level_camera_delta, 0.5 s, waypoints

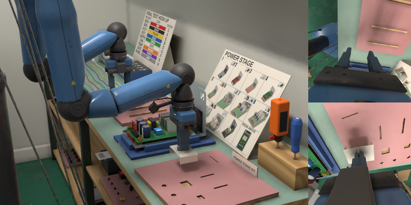R 71 619 1360, 1 100 0, 33 0 -94, 3. L -147 568 1781, 0 100 0, 93 0 36, 50. Base. Camera 704, -1 33 94, 100 3 0

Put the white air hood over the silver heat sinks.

R487441600500499501498 L500500500 B500500500
